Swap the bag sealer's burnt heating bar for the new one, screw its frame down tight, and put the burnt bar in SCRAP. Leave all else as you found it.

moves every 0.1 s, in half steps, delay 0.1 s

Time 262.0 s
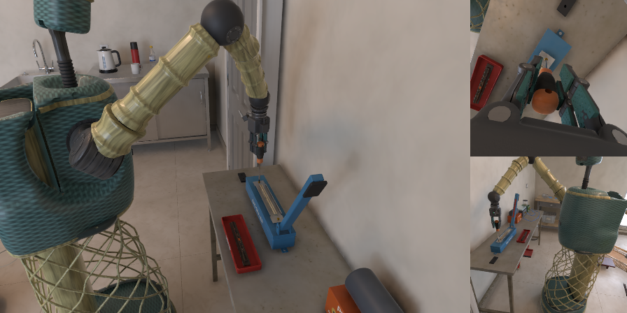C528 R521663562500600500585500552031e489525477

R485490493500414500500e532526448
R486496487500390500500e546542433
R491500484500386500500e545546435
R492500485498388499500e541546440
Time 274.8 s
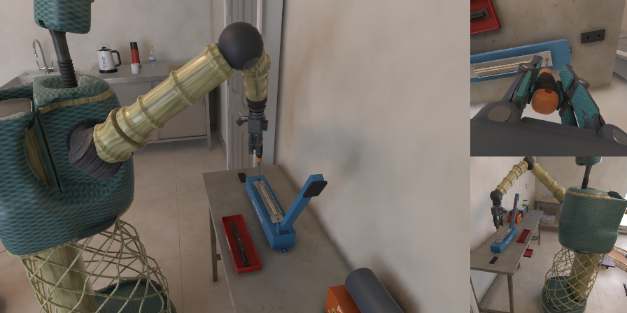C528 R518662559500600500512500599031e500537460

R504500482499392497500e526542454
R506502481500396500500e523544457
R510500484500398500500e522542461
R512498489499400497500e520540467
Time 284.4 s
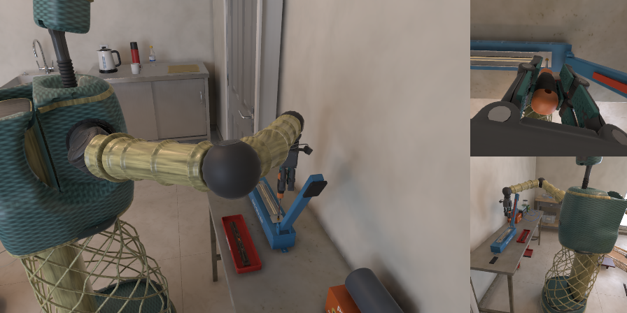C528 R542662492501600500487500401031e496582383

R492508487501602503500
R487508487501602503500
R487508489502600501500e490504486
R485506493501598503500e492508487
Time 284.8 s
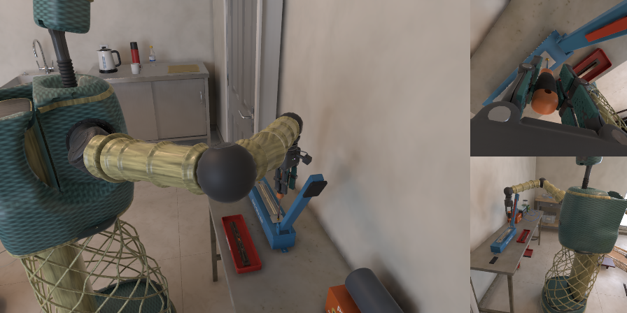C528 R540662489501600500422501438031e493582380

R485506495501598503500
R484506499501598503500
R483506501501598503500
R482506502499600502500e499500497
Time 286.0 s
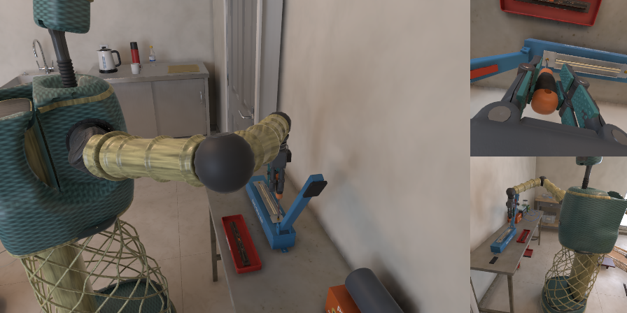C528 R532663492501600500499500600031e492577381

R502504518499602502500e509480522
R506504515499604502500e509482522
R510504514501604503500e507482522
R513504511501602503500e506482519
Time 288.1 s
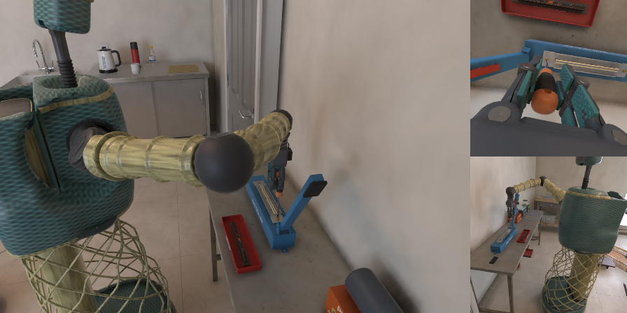C528 R532661491500600500481500598031e492577380

R508498488499404497500
R510500491500404500500
R513498494500404500500
R514498496499404497500e501512496
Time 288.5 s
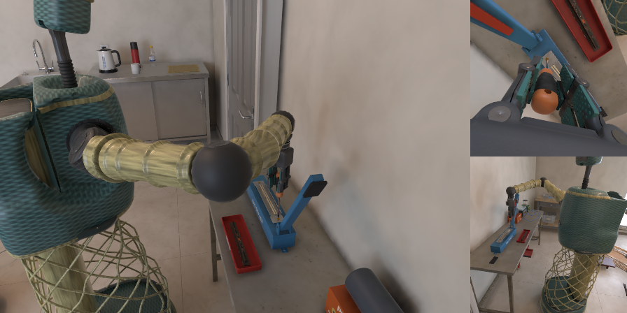C528 R534661488500600500419500559031e491580378

R515498499499404497500e503512497
R515500499499406497500e504508501
R514498503501404498500e504502506
R512500508500402500500e506502506
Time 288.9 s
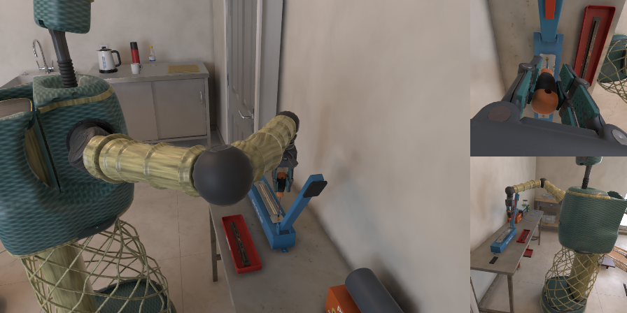C528 R538661488500600500400500490031e491582378

R513498513501400498500e510500514
R512498515499400497500e511500512
R509498511499400497500e509504510
R506500515501400498500
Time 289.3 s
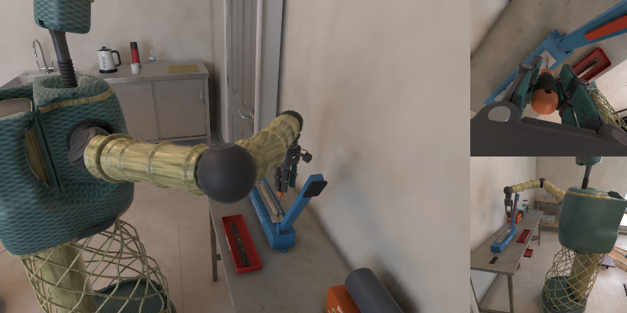C528 R541661490500600500435500424031e494582380

R503498516500402500500
R500498519500400500500
R497498520501396498500e509502511
R496500513501424498500e508508509
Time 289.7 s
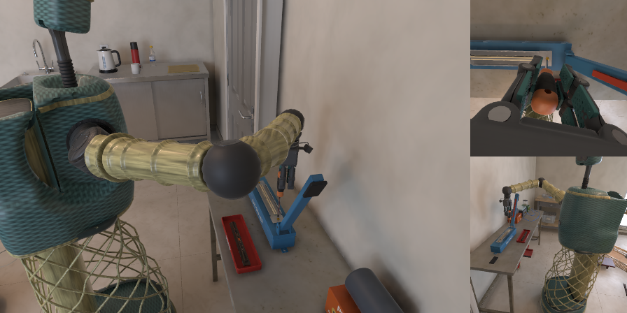C528 R542661493500600500505500400031e496581383

R499502504500468500500
R500504500500492500500
R500506500
R497508501
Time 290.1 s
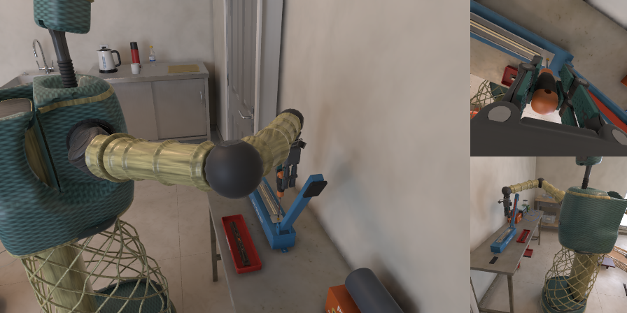C528 R542661495500600501539501408031e497582384

R497510501
R499508497500528500500
R499508489502572501500
R499506485501596503500e492506487
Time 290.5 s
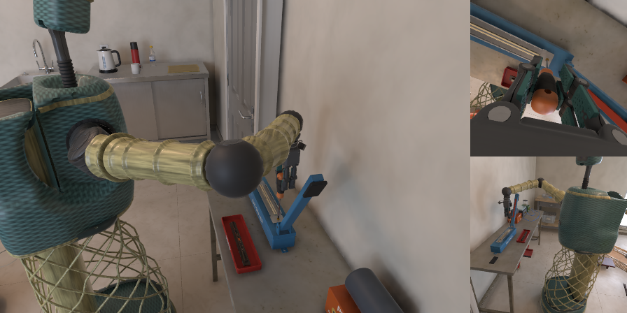C528 R542663494500600500532500405031e497582384

R496506486501602503500e492510485
R494506487501602503500
R491506489501600503500
R489506490501600503500e491504489
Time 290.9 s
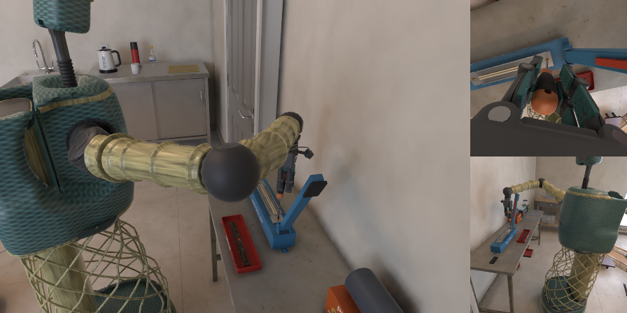C528 R541663491501600500459500409031e495583382

R486506491501602503500e492508487
R485506493503602503500
R485506495503600503500
R485506499501598503500
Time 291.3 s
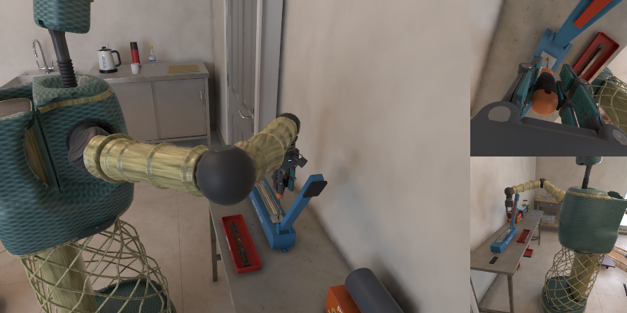C528 R539663489501600500407501462031e493583379

R484506503501598503500e498500499
R486506504501598503500e499502497
R486506504503596503500e498498499
R487506506503596503500e499492502
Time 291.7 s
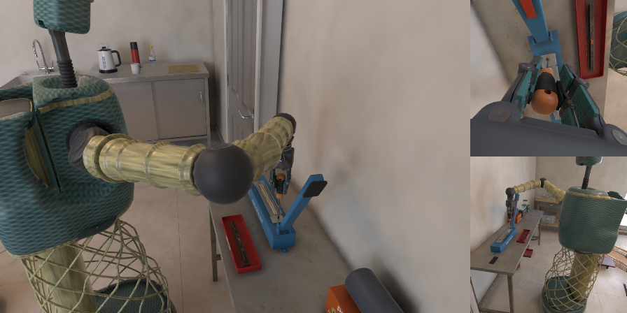C528 R536663489501600499406501535031e492582378

R488506511501596503500e504492508
R491506514501598503500e506490513
R493506515501600503500e506488513
R495506515501600503500e508488515
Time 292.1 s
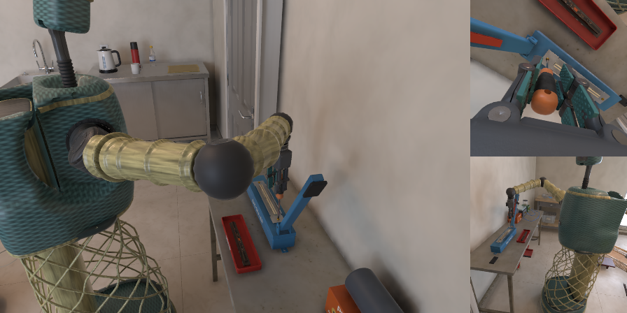C528 R533663490501600499454501589031e492579380

R499506515501600503500e508486515
R501506515501602503500e507482517
R504506514501602503500e507484517
R506506513502600501500e507486517
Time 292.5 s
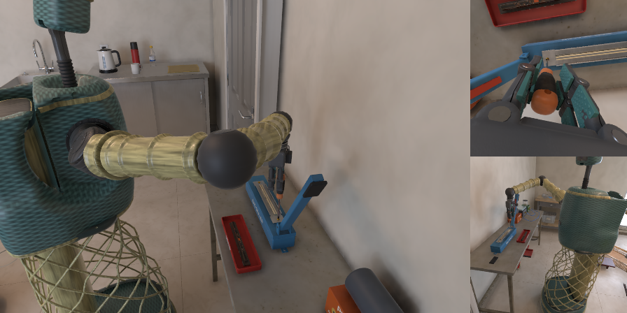C528 R533663494500600499528500596031e494575383

R509506511501602503500e506486515
R511506510501604503500e505484516
R510506508499592502500e504488512
R504506506500552500500e503492510
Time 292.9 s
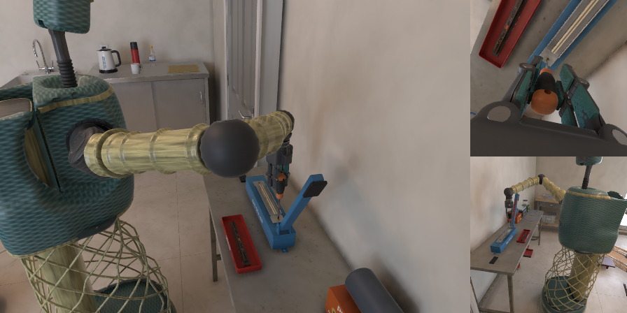C528 R535663496500600500587500550031e495572387

R499506502500518500500
hold
hold
R500496500
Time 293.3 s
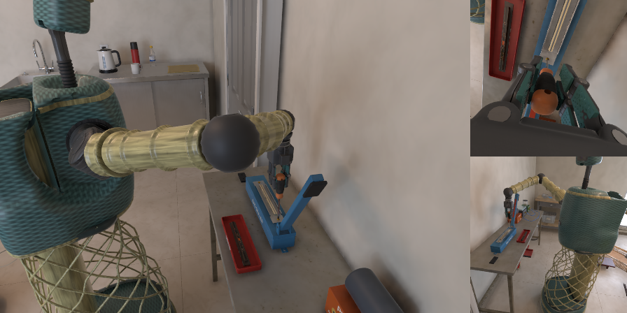C528 R536663497500600500596500528031e495570388

R498488499499492502500
R492486497500456500500
R487490496501416498500e495516484
R486496491500400500500e496524480
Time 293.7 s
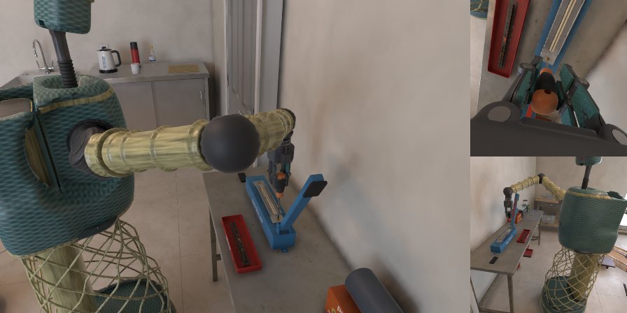C528 R535661496500600500591500542031e494570387

R489500488498400499500e496520482
R494500487499402497500e494516485
R496500488498402499500e494518481
R496498486498400499500e494516485
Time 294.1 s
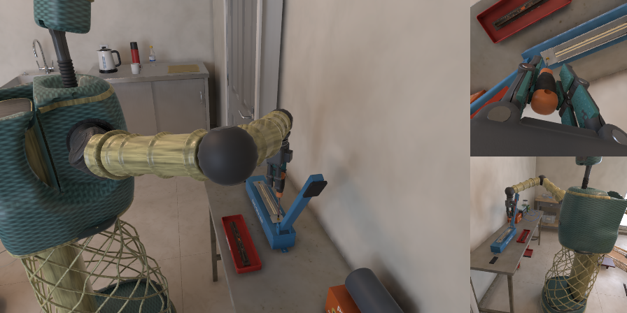C528 R533661494500600500537500593031e493575383

R501498485500400500500e493518483
R503498486500402500500e493518483
R506500487499404497500e496516488
R508500490499404497500
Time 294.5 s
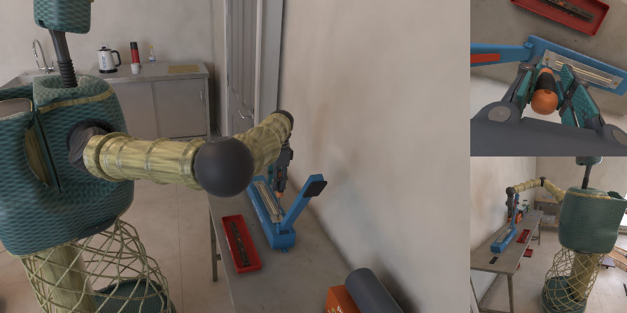C528 R533661490500600500463500593031e492579380

R509500492498404499500
R510498495500404500500
R512498496501404498500e500516494
R513498498501404498500
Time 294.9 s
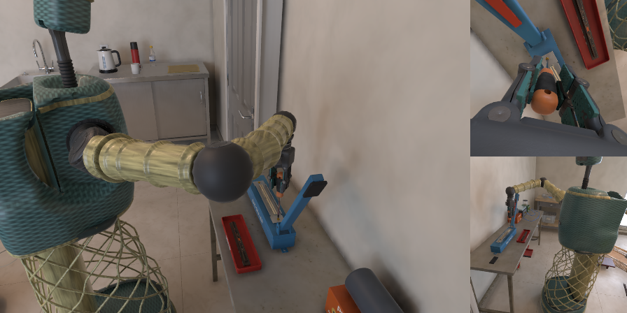C528 R535661488500600500410500543031e491581378

R515500501499404497500
R513500504499404497500
R512498508499402497500e506504506
R511498510501400498500e508508507
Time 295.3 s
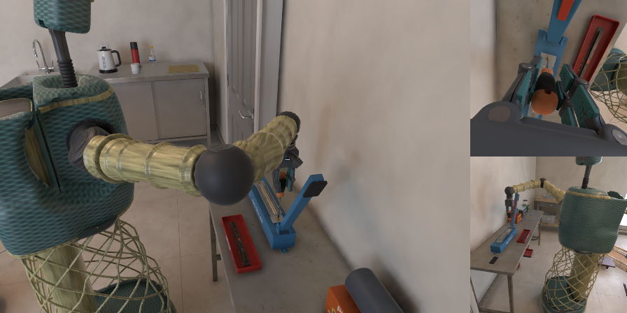C528 R539661488500600500404500472031e492582379

R511498512500400500500e509504510
R506498513500402500500e509500511
R503498516501402498500e509502511
R502498518501400498500e510500514
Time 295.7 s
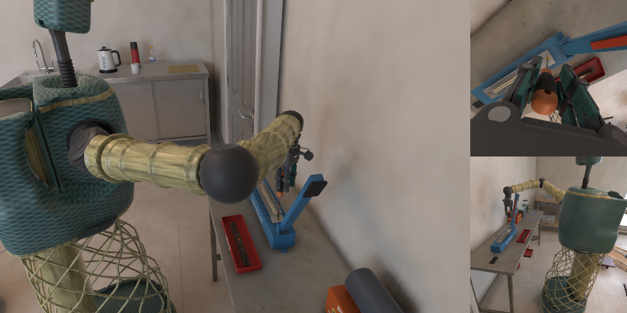C528 R541661491500600500450500413031e494583381

R499498516499398497500e510500514
R497498516499398497500e509502511
R496500511500424500500
R499504504500466500500
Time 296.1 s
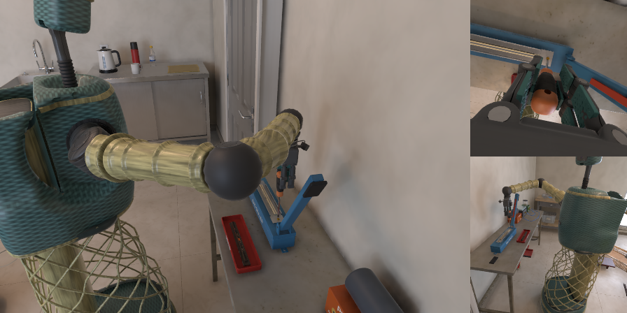C528 R541661494500600500525500403031e496583384

R500504500
R500504500
R499508502
R499510502
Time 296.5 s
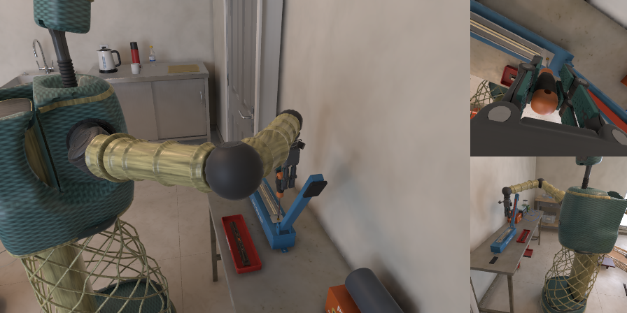C528 R541662495500600500539500408031e497583384

R501508498500528500500
R501506492502570501500
R498506487502596501500e492508487
R496506486502602501500
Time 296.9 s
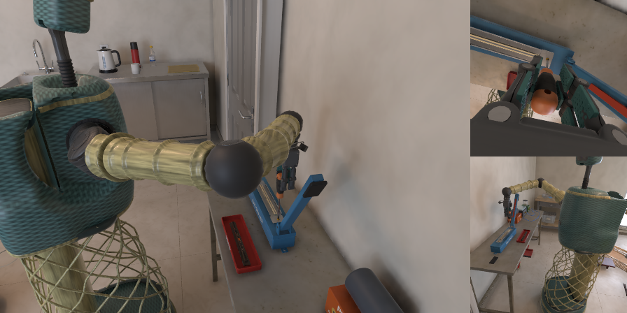C528 R542663494500600500516500401031e496582384

R494506485503602503500
R493506489501602503500
R491506490501600503500e493506489
R488506492501600503500e492508487
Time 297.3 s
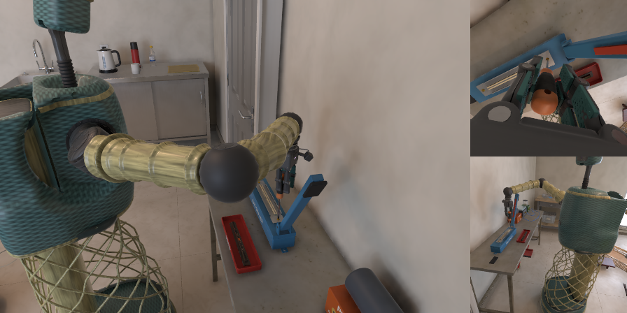C528 R541663490501600500442500418031e494582381

R485506493504602501500e491504489
R485506495504600501500e492504491
R486506497503598503500e494500494
R487506502501598503500e497500497
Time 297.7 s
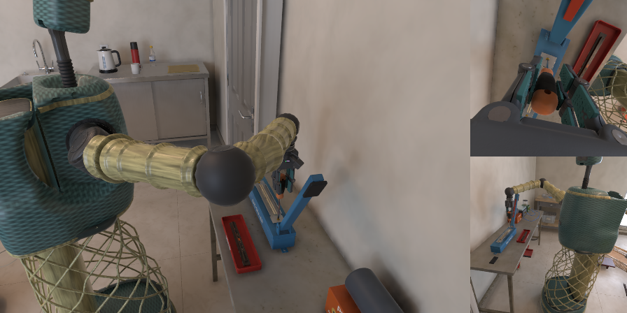C528 R538663488501600500402501480031e492583379

R485506506501596503500e500498500
R485506506501596503500e499498497
R487506506502598501500
R489506509501598503500
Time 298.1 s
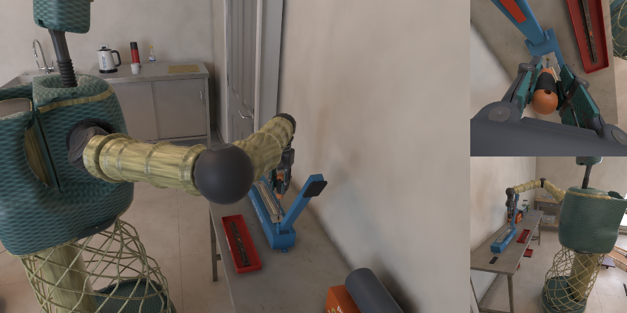C528 R535663489501600499414501551031e492582379

R492506512501598503500e504490508
R494506513501598503500e505492510
R496506513501600503500e506488513
R497506514502602501500e507486517
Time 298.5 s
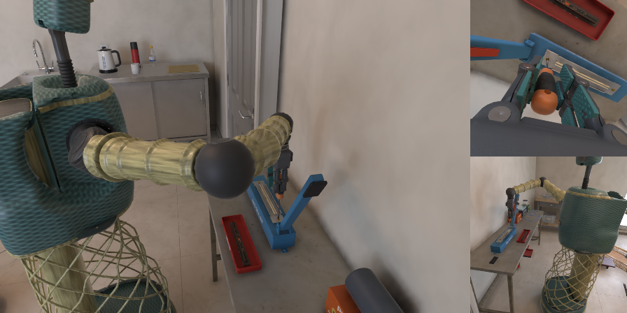C528 R533663491500600500471500596031e493579380

R499506515500602500500e508488515
R504506514499600502500
R506506513499600502500
R507506511499602502500e507484517
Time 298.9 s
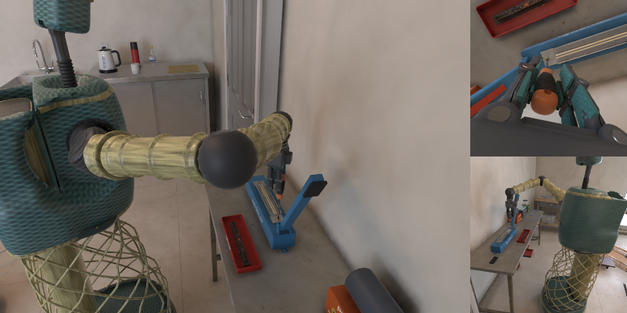C528 R533663494500600500545500589031e494576384

R509506510500604500500e508492515
R508506507499592502500
R505506504499554502500
hold
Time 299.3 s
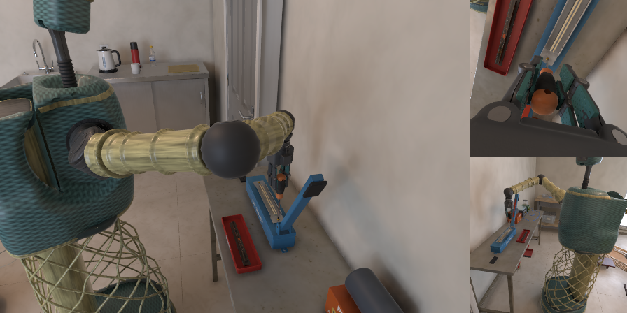C528 R536663496500600500594500535031e495572387

hold
R498496499
R497488501499494502500
R492486497500456500500
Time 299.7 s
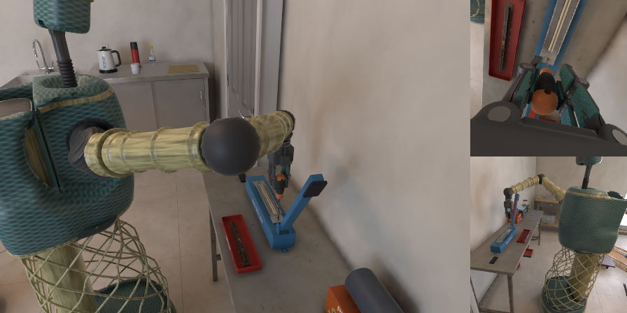C528 R536663496500600500596500528031e495572387

R487490496501416498500e494514485
R486496491498400499500e497520484
R491500489498400499500e497520484
R494500487500402500500e493518483
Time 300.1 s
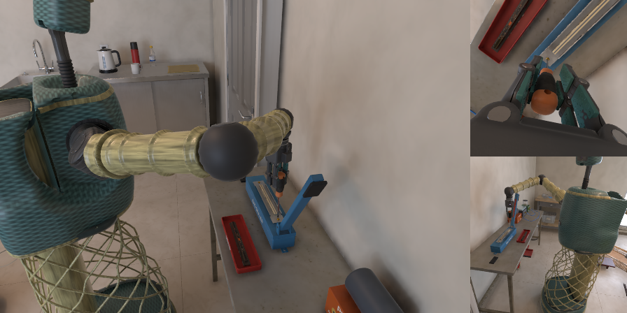C528 R534661495500600500569500573031e494574385

R494500487500402500500e493518483
R496498488499400497500e494516485
R502498488499400497500e494514485
R505500485498402499500e494516485
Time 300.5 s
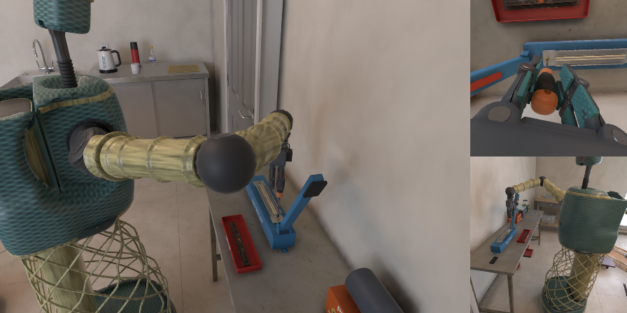C528 R533661492500600500500500600031e493578381

R506500487498402499500e496518486
R508500490501404498500e495510490
R509498492501404498500e496508492
R510496495499404497500e499510496
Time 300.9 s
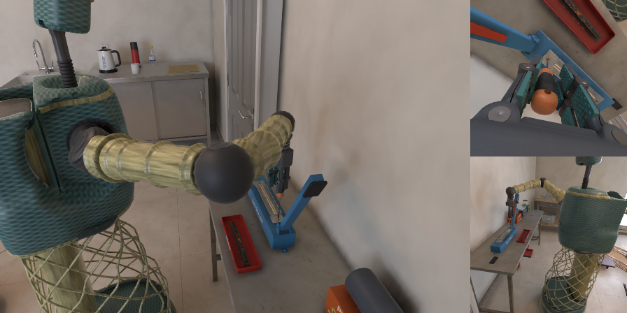C528 R534661489500600500432500573031e492581378

R512498496499404497500e501508498
R513500498498406499500e504508501
R514500503498406499500
R513500506501402498500
